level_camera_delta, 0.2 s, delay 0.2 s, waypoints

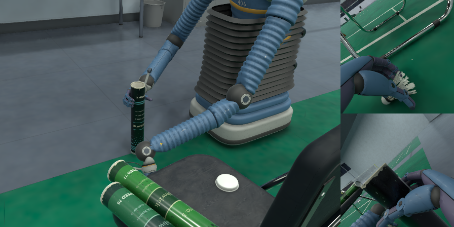R -89 764 1425, 38 0 -92, -92 0 -38, 72, tips 15 -4 143, 23 83 142, 6 84 142, -11 86 138. L -26 1050 1018, -17 97 -16, -67 1 74, 56, tips 17 -10 144, 25 -83 143, 7 -77 144, -11 -103 137. Camera 1080, 3 50 86, 100 -7 0

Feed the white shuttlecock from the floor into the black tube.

R500451503501500501486t500511502i499490499m500494499r500496500 L496423523499507509485t501497501i500505500m500503499r500500500
